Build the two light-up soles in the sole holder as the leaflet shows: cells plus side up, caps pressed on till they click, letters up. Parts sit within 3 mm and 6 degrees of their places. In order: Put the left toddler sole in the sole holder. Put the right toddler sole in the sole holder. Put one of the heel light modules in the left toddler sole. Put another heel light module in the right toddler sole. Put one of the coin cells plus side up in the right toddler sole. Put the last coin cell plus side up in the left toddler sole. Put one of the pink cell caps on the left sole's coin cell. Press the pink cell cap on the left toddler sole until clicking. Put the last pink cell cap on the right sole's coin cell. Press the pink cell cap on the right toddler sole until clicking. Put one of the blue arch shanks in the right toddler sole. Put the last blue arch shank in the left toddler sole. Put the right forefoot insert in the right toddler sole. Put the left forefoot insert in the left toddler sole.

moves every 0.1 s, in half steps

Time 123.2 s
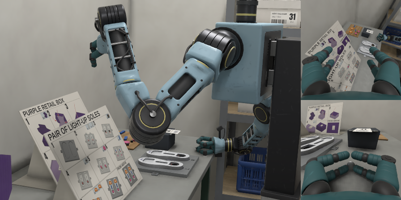C511 R554640708400505504504500600002t519490608i519509607m481513609r481487609e616584651 L470533579493557582600500509085t519551631i519449631m481449631r481551631e500561496

R507500500m500499499r500501499
Rt500499500
R508500498
R510500500
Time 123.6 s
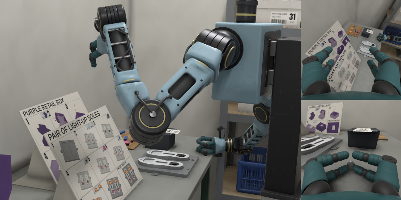C511 R554640708400505504504500600005t519489608i519510608m481513609r481487609e617584651 L470533579493557582600500509085t519551631i519449631m481449631r481551631e500561496

R510500500
R510500500
R510500500
R510500500
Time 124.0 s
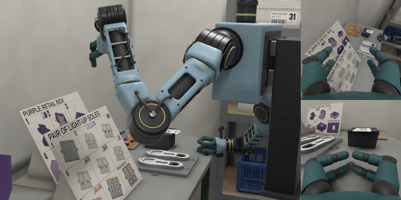C511 R555640708400505504504500600005t519489608i519510608m481513609r481487609e617584651 L470533579493557582600500509085t519551631i519449631m481449631r481551631e500561496

R510500500
R508502498
R508502498
hold
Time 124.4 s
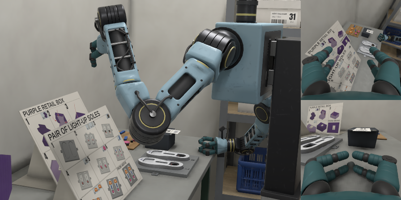C511 R556640708400505504504500600005t519489608i519510608m481513609r481487609e617584651 L470533579493557582600500509085t519551631i519449631m481449631r481551631e500561496

R507502500
hold
hold
hold
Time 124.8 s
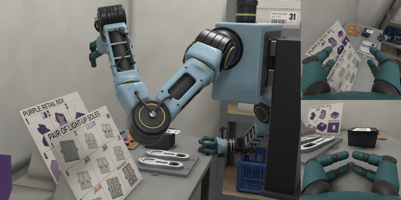C511 R556640708400505504504500600005t519489608i519510608m481513609r481487609e617584651 L470533579493557582600500509085t519551631i519449631m481449631r481551631e500561496

R506502499
R507504500
R510504500
R510504500
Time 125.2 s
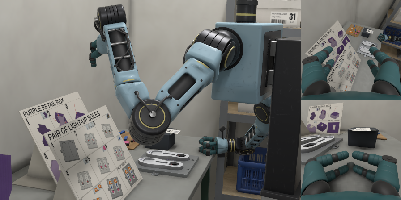C511 R557640708400505504504500600005t519489608i519510608m481513609r481487609e617584651 L470533579493557582600500509085t519551631i519449631m481449631r481551631e500561496

R513504499
R513504499
R513504499
R513506499
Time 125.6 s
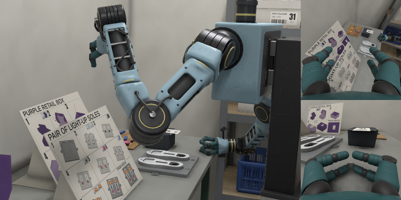C511 R557640708400505504504500600005t519489608i519510608m481513609r481487609e618584651 L470533579493557582600500509085t519551631i519449631m481449631r481551631e500561496

hold
hold
hold
hold
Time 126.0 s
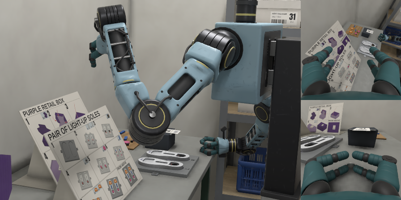C511 R558640708400505504504500600005t519489608i519510608m481513609r481487609e618584652 L470533579493557582600500509085t519551631i519449631m481449631r481551631e500561496

R510504500t500501500i500498499m500497498r500503498
R513504499m500496498r500504498
R514504500t500502500i500497499
R514506500t500501499i500498499
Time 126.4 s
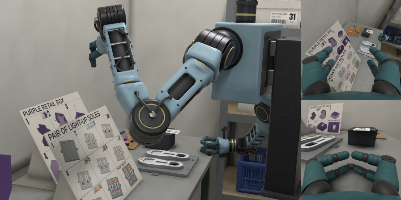C511 R558640708400505504504500600002t519490608i519508607m481512609r481487609e618584651 L470533579493557582600500509085t519551631i519449631m481449631r481551631e500561496

R513504499m500496497r500504497
hold
hold
hold
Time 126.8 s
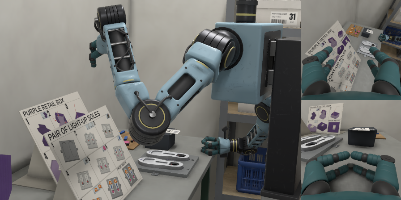C511 R559640708400505504504500600001t519491607i519507607m481512609r481487610e618583651 L470533579493557582600500509085t519551631i519449631m481449631r481551631e500561496

Rt500498501i500503501m500499498r500502498
Rt500493502i500508502m500504499r500497499
R508502498t500491502i500512503m500507500r500494500
Rt500492501i500510502m500508500r500493500
Rm500507500r500493500
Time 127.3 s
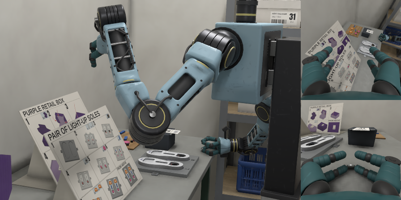C511 R560640708400505505505500600018t519482609i519517609m481516609r481484609e619583651 L470533579493557582600500509085t519551631i519449631m481449631r481551631e500561496

Rm500506500r500494500
R503502499
hold
hold
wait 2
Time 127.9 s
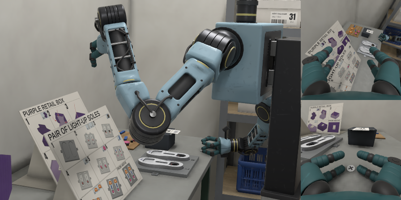C511 R560640708400505505505500600023t519481609i519519609m481521609r481479609e619583651 L470533579493557582600500509085t519551631i519449631m481449631r481551631e500561496

R503496499500498490500
R501492498499496477500m500501500r500499500
R501490498498494467500t500502499i500497498m500498499r500503499
R501490498500490461500t500503498i500495497m500495498r500505498
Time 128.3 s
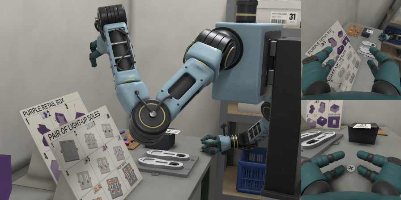C511 R560639708402519502502500600021t519481608i519518609m481521608r481479609e623582648 L470533580493557582600500509085t519551631i519449631m481449631r481551631e500561496

R499492497501488460500
R498496496501486460500t500500501i500499500m500500501r500501500
R499498497502486458500t500501501i500498500m500498500r500502500
R499500497502484458500t500499502i500503502m500500502r500500502
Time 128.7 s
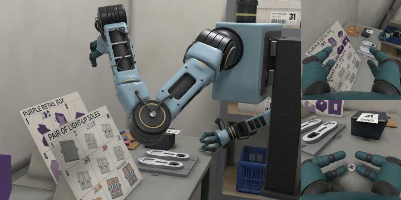C511 R560639707409542495494500600016t519483608i519515607m481518608r481483608e631578648 L470533579493557582600500509085t519551631i519449631m481449631r481551631e500561496

R498500499505484457500m500500501r500500501
R498500499504482459500r500499501
R498500499506482458500e531460550
R498502499506484458500
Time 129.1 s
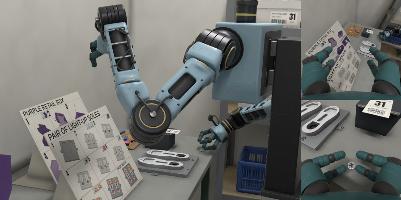C511 R559640707423563488484500599020t519482609i519518609m481518609r481482609e637572655 L470533580493557582600500509085t519551631i519449631m481449631r481551631e500561496

R497502498508484460500
R498502496508484460500
R498502496509482458500
R498502496509482458500
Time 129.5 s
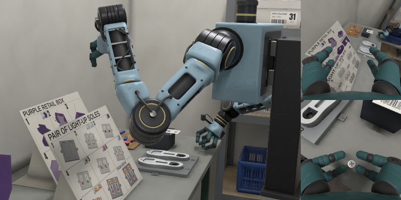C511 R559641706441580485475500597020t519482609i519518609m481518609r481482609e640566664 L470532580493557582600500509085t519551631i519449631m481449631r481551631e500561496

R497502498511482459500
R497502498513484460500
R498502496515484460500
R496502495515484460500
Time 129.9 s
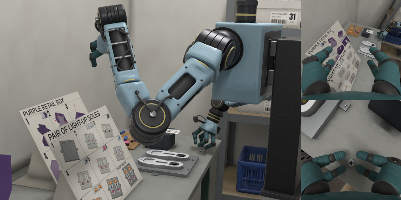C511 R559642706463592487466500594020t519482609i519518609m481518609r481482609e637561673 L470533580493557582600500509085t519551631i519449631m481449631r481551631e500561496

R496504495515484460500
R497506498516484462500
R497508498516484465500
R499508497513486470500
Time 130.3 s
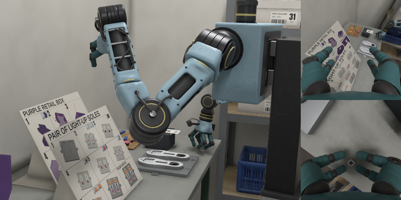C511 R558644705485599493457500590020t519482609i519518609m481518609r481482609e632560680 L470533580493557582600500509085t519551631i519449631m481449631r481551631e500561496

R499506497509492480500
hold
hold
hold
hold
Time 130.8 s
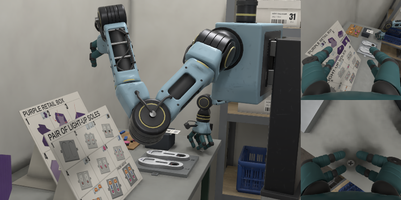C511 R558644705491600495455500589020t519482609i519518609m481518609r481482609e629560682 L470532580493557582600500509085t519551631i519449631m481449631r481551631e500561496

hold
hold
R501498498
hold
R501498498
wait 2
R499508497501498498500
R498516496
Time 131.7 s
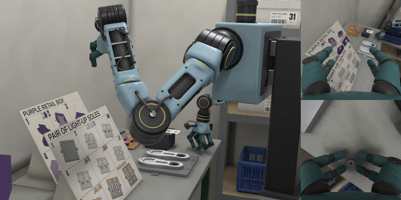C511 R558645705492600495455500589020t519482609i519518609m481518609r481482609e629561682 L470533580493557582600500509085t519551631i519449631m481449631r481551631e500561496

R497522498503498499500
R498520499t500505500i500495500m500495500r500505500
R502514501
R501508498t500505500m500495500
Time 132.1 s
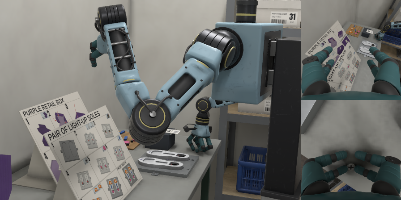C511 R558648705492600497454499589012t519486609i519515609m481514608r481486608e627562681 L470533579493557582600500509085t519551631i519449631m481449631r481551631e500561496

R502506497500500500500t500505500i500495500m500496501r500504501
Rt500501500i500499500m500500501r500500501
Rt500501498i500498498m500498499r500502499
Rt500501498i500498498m500497498r500503498
hold
Ri500498499m500496499r500503499
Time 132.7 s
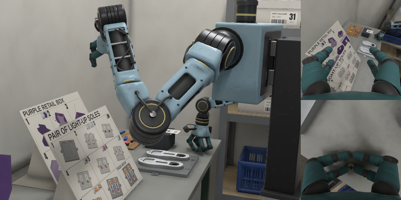C511 R558648705492600497454499589004t519490607i519510607m481513607r481487607e627563681 L470533579493557582600500509085t519551631i519449631m481449631r481551631e500561496

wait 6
R504498498
R504490498
R503480499
R501474498
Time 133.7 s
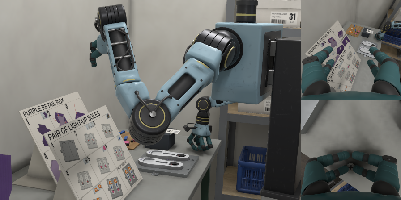C511 R558646705492600497454499589004t519490607i519510607m481512608r481487608e628562681 L470533580493557582600500509085t519551631i519449631m481449631r481551631e500561496

R501480498
hold
R501496498
hold
hold
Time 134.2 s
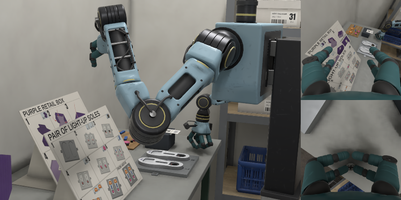C511 R558644705492600496454500589004t519490607i519510607m481512608r481487608e628561682 L470533580493557582600500509085t519551631i519449631m481449631r481551631e500561496

R501482498
R499464494
R493446488
R487440477
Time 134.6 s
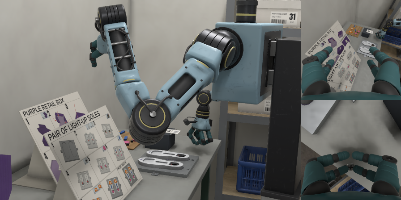C511 R557638704492600497454499589004t519490607i519510607m481512608r481487608e630559683 L470533580493557582600500509085t519551631i519449631m481449631r481551631e500561496

R476446464
R468458451
R461472444
R458484438
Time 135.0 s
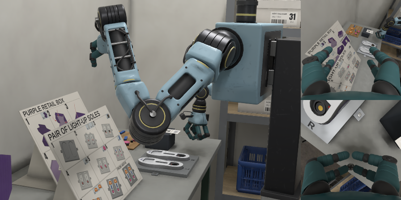C511 R552632696492600497454499589004t519490607i519510607m481512608r481487608e629558684 L470533580493557582600500509085t519551631i519449631m481449631r481551631e500561496

R456492436
R456496436
R456498436
R457498435
